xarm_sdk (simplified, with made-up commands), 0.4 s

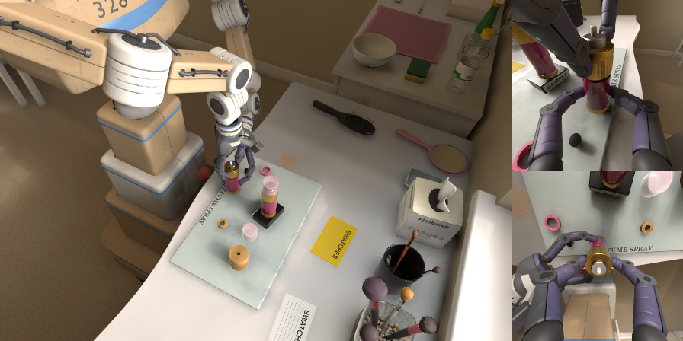R 353 -54 106, 0 0 -100, -9 -100 0, 31, tips 0 -23 145, 0 25 146. L 350 -49 46, 31 -89 -34, -95 -33 0, 30, tips 0 23 145, 0 -24 146. Base. Camera 671 -538 839, -28 54 -79, 88 47 1
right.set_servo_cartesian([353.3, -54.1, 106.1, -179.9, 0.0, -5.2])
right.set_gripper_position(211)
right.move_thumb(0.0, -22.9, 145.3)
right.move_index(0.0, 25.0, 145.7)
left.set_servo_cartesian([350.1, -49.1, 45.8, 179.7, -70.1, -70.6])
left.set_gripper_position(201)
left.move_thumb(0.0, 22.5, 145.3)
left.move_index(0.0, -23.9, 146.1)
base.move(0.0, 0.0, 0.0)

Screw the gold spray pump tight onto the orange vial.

right.set_servo_cartesian([353.0, -54.6, 105.4, -180.1, 0.2, -55.2])
right.set_gripper_position(112)
right.move_thumb(0.0, 4.5, 132.6)
right.move_index(0.0, -13.3, 127.4)
left.set_servo_cartesian([350.3, -48.8, 45.9, 179.6, -70.1, -70.5])
left.set_gripper_position(103)
left.move_thumb(0.0, -3.4, 133.4)
left.move_index(0.0, 15.4, 125.7)
base.move(0.3, 0.0, 0.0)
